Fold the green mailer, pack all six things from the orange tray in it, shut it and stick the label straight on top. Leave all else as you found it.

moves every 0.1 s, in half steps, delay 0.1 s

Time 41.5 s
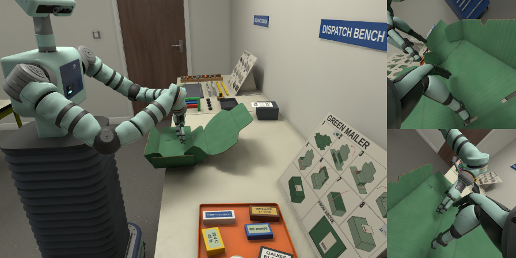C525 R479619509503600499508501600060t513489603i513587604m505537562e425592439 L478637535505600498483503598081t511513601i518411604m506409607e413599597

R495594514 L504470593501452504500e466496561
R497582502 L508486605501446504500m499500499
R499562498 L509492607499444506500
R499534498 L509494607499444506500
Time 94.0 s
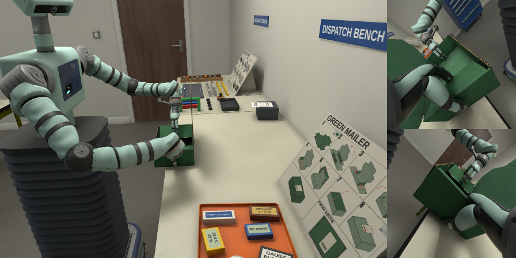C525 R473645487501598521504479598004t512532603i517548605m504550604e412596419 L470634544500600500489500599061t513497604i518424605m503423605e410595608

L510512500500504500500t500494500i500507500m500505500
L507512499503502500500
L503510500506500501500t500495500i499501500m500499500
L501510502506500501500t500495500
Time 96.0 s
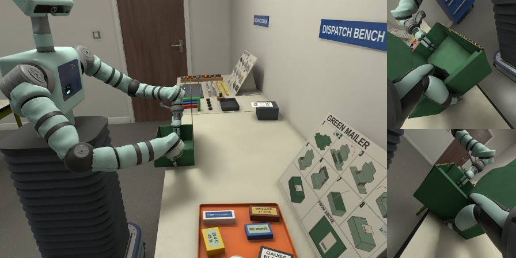C525 R473645487501598521505479598004t512532603i517548605m504550604e412597419 L471643547499599513491487599026t513478604i518441605m504438604e412596604

L499508506i500512498m500503500
L499508506500500500500t501486496i499513497m500504499
L501508507497500500500
L499506508493500501500t501485495i499514496m500505499
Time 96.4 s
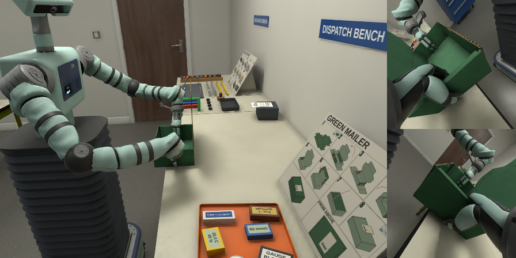C525 R473645487501598521505479598004t512532603i517548605m504550604e412596419 L471643548499599512491487599024t513476604i518441605m504438604e412596604

L500506510490500500500t501484495i500515496
hold
Lt502484495i500517495m500506498
hold
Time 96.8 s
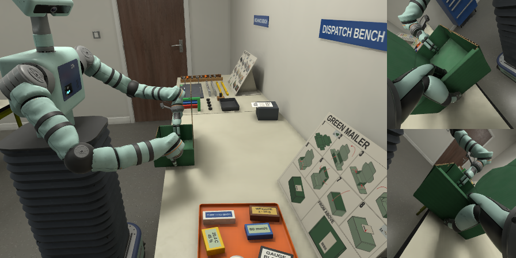C525 R473645487501598521505479598004t512532603i517548605m504550604e412597419 L471643548499600507491493599023t513474603i518440605m504438605e410597605

L499506506500500500500t502483494i499519494m500507498
Lt501482494
Lt502481493i499520494m500507498
hold
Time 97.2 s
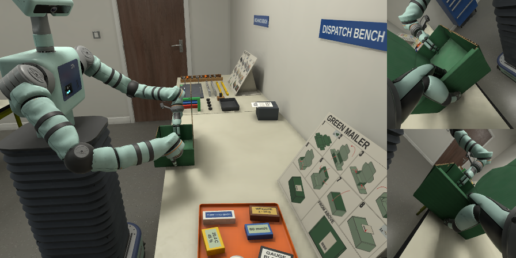C525 R473645487501598521505479598004t512532603i517548605m504550604e412597419 L471643548499600507491493599021t513474603i518441605m504439604e410597605

Lt502478492i499522493m500509498
L500504503t502478491
L500504503t502477491i499521493m500508498
Lt502476490i499519492m500506498
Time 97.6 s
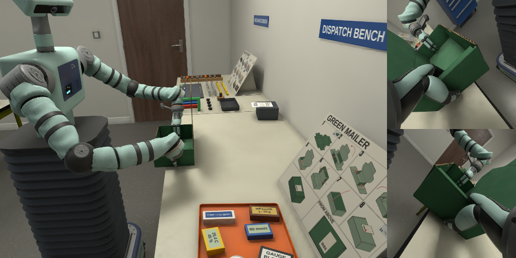C525 R473645487501598521505479598004t512532603i517548605m504550604e412597419 L471643549499600507491493599008t513469602i517450603m504446603e410597606

Lt503477490i499516493m500504499
Lt503476488i499518492m500504499
Lt503474487i501519491m500505499
Lm500506498
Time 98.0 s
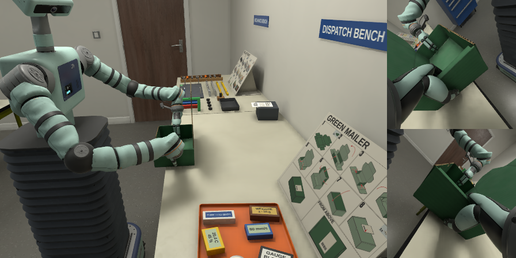C525 R473645487501598521505479598005t512532603i517548605m504550604e412597419 L471643549499600507491493599004t513467602i517452604m504449602e410597606

R496516498 L500504500492500499500t503477490i499517493m500504499
R493516501t502512496i500491497 L500506503479500499500t502481492i499513494m500502499
L501508504470500498500t501485494i499511495m500501499
R493516501 L499510506469500496500t501488496i499510496m500501500
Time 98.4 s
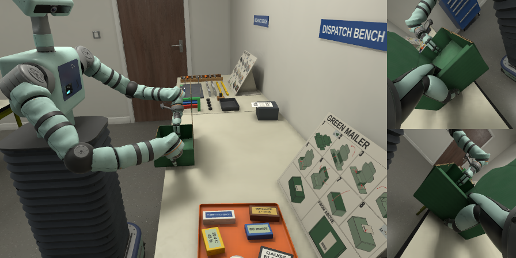C525 R473645487501598521505479598005t511532603i517548605m504550604e412597419 L471643550500600497491503600004t513467602i518451604m503449603e408598607

L498514504473500498500t500490497
L500514503480500500500t500492497i500510496
R493518501 L498516501489500499500t501493498
L500520500i500510497
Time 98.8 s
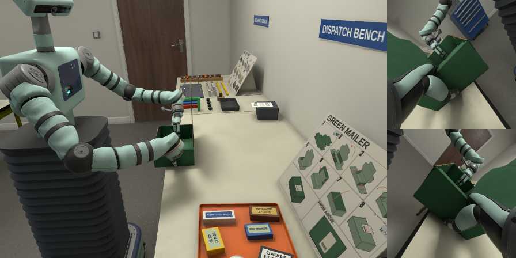C525 R473645487501598521505479598005t511532603i517548605m504550604e412597419 L471644550502598479491521597005t513467602i518451604m503448604e404602607

R493520501 L500522500t501494498i499509497m500502499
R494522499 L498520501t502490496i499507498m500499500
R496524501 L498524501
R494526502 L498526501t502490497
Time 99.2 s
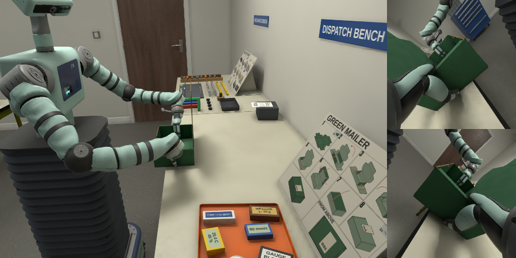C525 R473645487501598521505479598005t511532603i517548605m504550604e412597420 L471645550503598478491522597005t512467602i517451604m503448603e404602606

R493528501 L498528501
R494530499 Lt502491497
L498528501
hold
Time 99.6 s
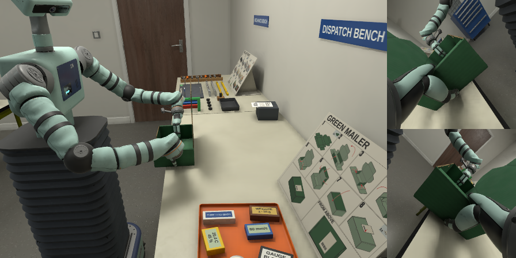C525 R473645487501598521505479598004t510532603i517548605m504550604e412597420 L471645550503598479491521597005t512467602i517451604m503447604e404602606

hold
R496528501t504511497i500492497m500498499 L500528500501500502500
R494528502496500501500t503510497i500493497 L500528500504500502500t502493498i500506498
R494528502493500501500t503509497 L500528500506502501500
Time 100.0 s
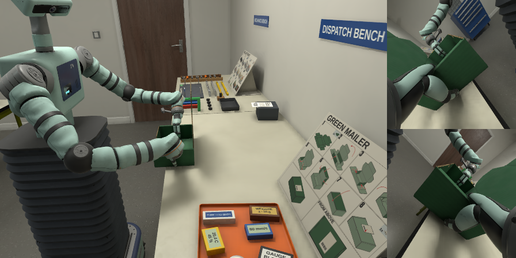C525 R473645487501598521505479598005t510532603i517548605m504550604e412597420 L471645550502598479490521597005t512467602i517451605m503447604e404602606

R496530501492498499500t503509498i500494498 L500530500507502502500t501494498i500505498
R496530501492498499500t503508498 L499530498507500502500
R494528502493498501500 L499530498508500501500t501495498
Lt502495499m500499501
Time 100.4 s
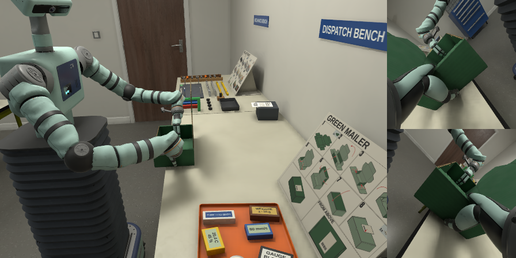C525 R473645487501599517506483598005t510532603i518549605m504551604e413596420 L471645550502599483491517598006t512467602i518450604m503447604e405602606

Rm500498499
Rt503507498
hold
L500528500
R497516502 L500518500
R498504501497498500500 L502506499503500500500
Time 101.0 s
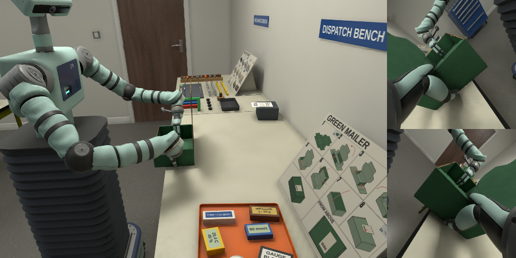C525 R473645487500599517505483598005t510532603i518549605m504551604e413596420 L471645550502599484491516598006t513467603i518450604m503446605e405601606

R500490503 L502492499500500500500
R501476502500500500500 L502478499m500501499
R500466500 L499468498500498500500
R497468500 L494468499t501493498i499506499
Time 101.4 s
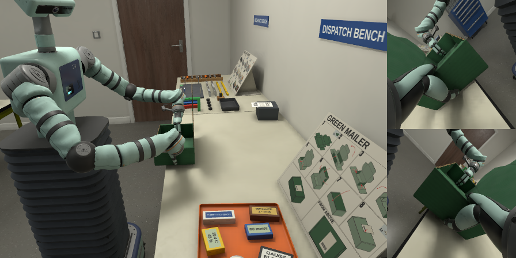C525 R474642487500598517505483598006t512532603i518549605m504551604e413595418 L472643550502599484491516598007t513468603i518450604m503447604e405601607

R496480501 L494480499
hold
R498498501500498500500 Lm500501500
Lt501492498i500506498
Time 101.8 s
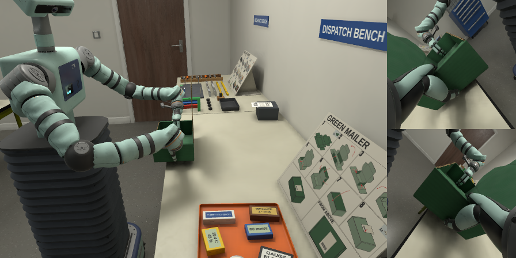C525 R473639487500599517505483598006t512532603i518549605m504551604e414593417 L472639550502599484490516598007t513468603i517450605m503447604e405600609

Lt501492497
Li500506498m500501500
Lt501491497 B504495500
B510485500
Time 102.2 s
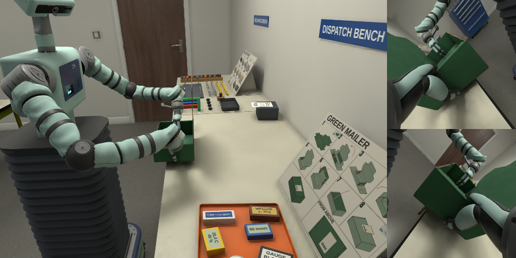C525 R473639487500599517504483598006t512532603i518549605m504551604e414593417 L472639550502599484490516598006t512468603i518451605m503448604e405599609

Lm500501500 B518474500
B525466500
Rt500508498i499494498 B530458500
B533453500
